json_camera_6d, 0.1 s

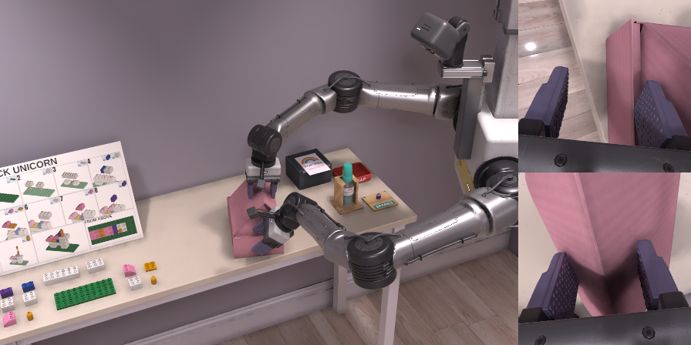R 6 57 1959, -5 84 54, -99 2 -13, 55. L 2 188 1889, -62 53 58, 4 -71 70, 61. Base. Camera 1281, -4 -84 -55
{"right": {"position": [0.006, 0.057, 1.959], "rotation": [0.122, 0.543, -0.831, -0.991, 0.023, -0.131], "gripper": 0.055}, "left": {"position": [0.002, 0.188, 1.889], "rotation": [-0.785, -0.457, -0.418, 0.044, -0.715, 0.698], "gripper": 0.061}, "base": [0.000, 0.000, 0.000]}

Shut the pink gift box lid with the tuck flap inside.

{"right": {"position": [0.013, 0.065, 1.965], "rotation": [0.122, 0.543, -0.831, -0.979, -0.073, -0.192], "gripper": 0.051}, "left": {"position": [0.002, 0.194, 1.891], "rotation": [-0.786, -0.459, -0.415, 0.039, -0.706, 0.707], "gripper": 0.060}, "base": [0.000, 0.000, 0.000]}
